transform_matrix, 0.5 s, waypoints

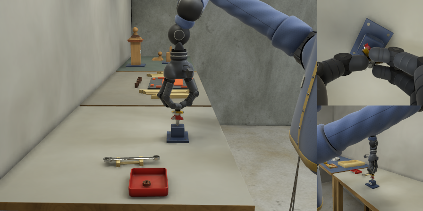R 575 -67 118, 0 -1 -100, 86 51 -1, 2, tips 0 -14 158, 15 7 158, -15 14 161. Base. Camera 447 1229 440, 15 -96 -23, -99 -15 -1
matrix: -0.511 0.860 -0.005 0.575 0.860 0.511 -0.006 -0.067 -0.003 -0.007 -1.000 0.118; gripper: 0.002; thumb: 0.000 -0.014 0.158; index: 0.015 0.007 0.158; middle: -0.015 0.014 0.161
base: 0.000 0.000 0.000

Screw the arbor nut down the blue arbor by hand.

matrix: -0.855 0.519 -0.004 0.573 0.519 0.855 -0.005 -0.069 0.001 -0.006 -1.000 0.117; gripper: 0.014; thumb: 0.000 -0.019 0.158; index: 0.015 0.016 0.159; middle: -0.015 0.019 0.161
